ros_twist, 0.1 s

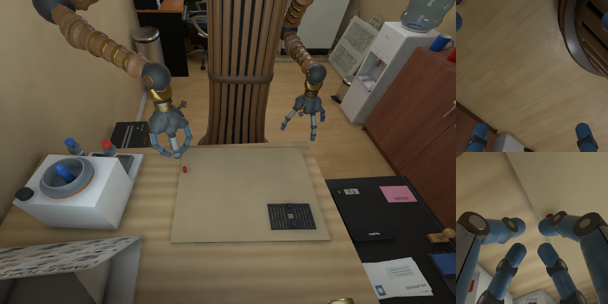R 506 -283 872, 19 7 -98, 91 37 20, 29, tips 0 -25 179, 25 0 178, 0 24 179, -24 0 179. L 201 323 752, 0 11 -99, 20 -97 -10, 195, tips 0 110 179, 110 0 179, 0 -110 179, -110 0 179. Base. Camera 1036 -111 1492, -65 4 -76, 1 100 4

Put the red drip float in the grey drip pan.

right_twist: {linear: {x: 0.088, y: 0.079, z: -0.014}, angular: {x: 0.05, y: 0.03, z: -0.11}}
right_gripper: {position: 0.029}
right_thumb: {thumb_x: 0.000, thumb_y: 0.000, thumb_z: 0.000}
right_index: {index_x: 0.000, index_y: 0.000, index_z: 0.000}
right_middle: {middle_x: 0.000, middle_y: 0.000, middle_z: 0.000}
right_ring: {ring_x: 0.000, ring_y: 0.000, ring_z: 0.000}
left_twist: {linear: {x: 0.000, y: 0.000, z: 0.000}, angular: {x: 0.00, y: 0.00, z: 0.00}}
left_gripper: {position: 0.195}
left_thumb: {thumb_x: 0.000, thumb_y: 0.000, thumb_z: 0.000}
left_index: {index_x: 0.000, index_y: 0.000, index_z: 0.000}
left_middle: {middle_x: 0.000, middle_y: 0.000, middle_z: 0.000}
left_ring: {ring_x: 0.000, ring_y: 0.000, ring_z: 0.000}
cmd_vel: {linear: {x: 0.000, y: 0.000}, angular: {z: 0.00}}
